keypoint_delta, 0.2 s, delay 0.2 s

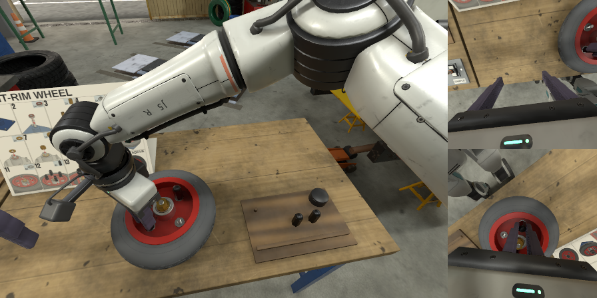R -176 428 192, 0 100 0, -85 0 53, 18. L -398 361 116, 0 100 0, 98 0 17, 104. Base. Camera 1364, 0 72 69, 100 0 0

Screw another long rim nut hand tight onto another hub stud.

R503500500486500496517500501 L500500500 B500500500
